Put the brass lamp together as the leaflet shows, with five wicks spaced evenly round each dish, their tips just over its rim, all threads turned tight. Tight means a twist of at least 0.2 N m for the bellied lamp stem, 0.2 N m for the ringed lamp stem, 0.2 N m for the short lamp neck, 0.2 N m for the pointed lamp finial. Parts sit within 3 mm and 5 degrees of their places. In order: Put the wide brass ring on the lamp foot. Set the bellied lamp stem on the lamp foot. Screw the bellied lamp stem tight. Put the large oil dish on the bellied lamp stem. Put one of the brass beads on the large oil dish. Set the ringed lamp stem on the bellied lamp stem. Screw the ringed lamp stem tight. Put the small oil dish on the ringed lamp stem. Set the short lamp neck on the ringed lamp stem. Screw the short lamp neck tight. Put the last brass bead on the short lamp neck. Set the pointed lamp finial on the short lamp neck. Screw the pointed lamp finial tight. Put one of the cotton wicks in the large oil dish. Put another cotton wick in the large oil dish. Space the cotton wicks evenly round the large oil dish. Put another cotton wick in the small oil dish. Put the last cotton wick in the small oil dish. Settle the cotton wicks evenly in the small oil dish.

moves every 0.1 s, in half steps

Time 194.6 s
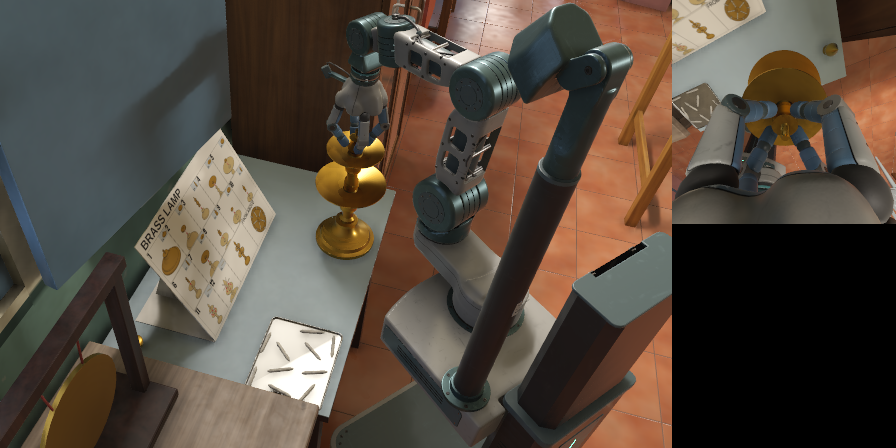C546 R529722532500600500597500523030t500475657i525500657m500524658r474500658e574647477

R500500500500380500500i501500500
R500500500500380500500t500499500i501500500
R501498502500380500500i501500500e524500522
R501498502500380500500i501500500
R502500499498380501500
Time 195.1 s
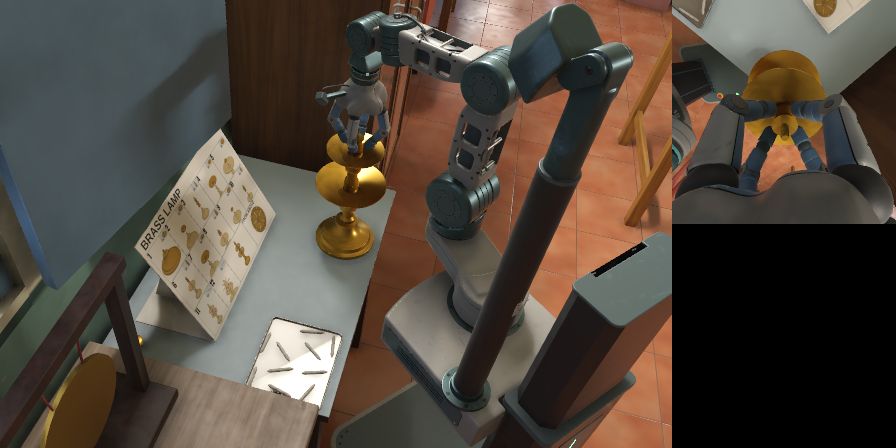C546 R529722532500600500522500598033t500474657i526500657m500526658r473500658e580647482

R499500498498380501500
R500500500500382500500
R501500502500382500500
R500500500500380500500
R500500500500380500500
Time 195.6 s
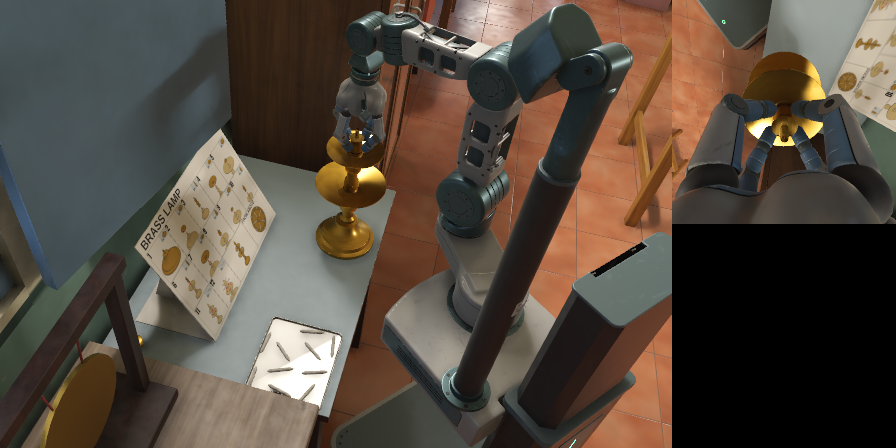C546 R529722532500600500422500562033t500474657i526500657m500526658r473500658e583647486

R500500500500380500500
R500500500500380500500
R500500500500380500500
R500500500500380500500
R502500499500380500500
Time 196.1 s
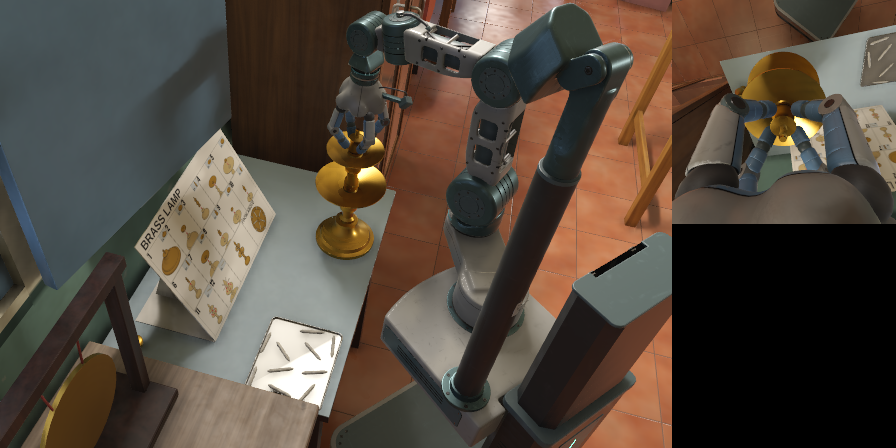C546 R529722532500600500410500457033t500474657i526500657m500526658r473500658e585647488

R500500500500380500500
R500500500500380500500
R500500500500380500500
R500500500501386502500
R500498500501406502500
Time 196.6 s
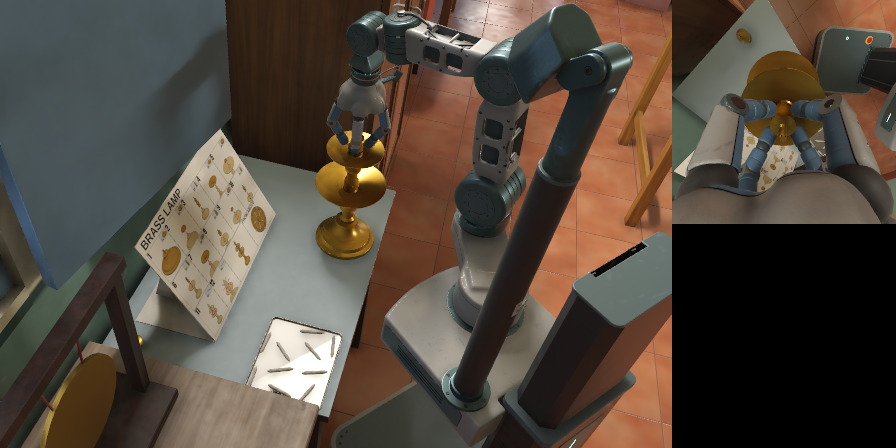C546 R529722532500600500495500400033t500474657i526500657m500526658r473500658e587648490

R500498500500432500500
R500500500500462500500
hold
hold
hold
R500500500500502500500t500504500i495500500m500495500r506500500
